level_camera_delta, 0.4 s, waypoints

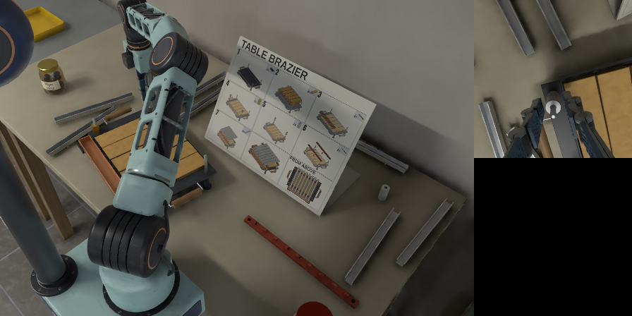R -262 856 1068, 0 100 0, 58 0 -81, 31. Base. Camera 963, 0 72 69, 100 -1 0

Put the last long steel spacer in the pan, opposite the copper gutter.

R504457496500500500500 B500500500
